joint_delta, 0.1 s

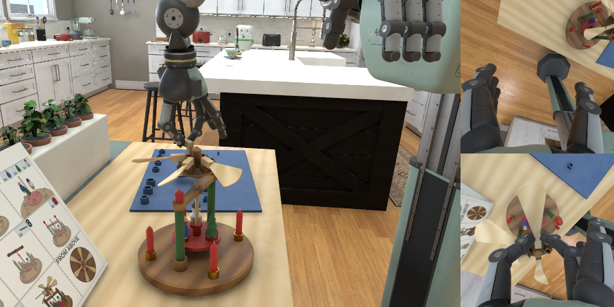R joints 109 2 -121 75 -72 28 -42, 571 -33 266, -7 -9 -99, -92 -38 10, 5, tips 0 -12 144, 23 87 141, 0 11 146, -23 78 145. L joints 161 47 -138 121 -79 42 -121, 418 301 478, 0 0 -100, 0 -100 0, 126, tips 0 76 145, 23 -74 147, 0 -74 147, -23 -74 147. Torso joints 825. Base. Camera 683 680 493, -26 -90 -34, -96 27 3

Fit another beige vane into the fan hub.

R494491493484499507492495t500526484i500501500m500459472r500500500 B500500500
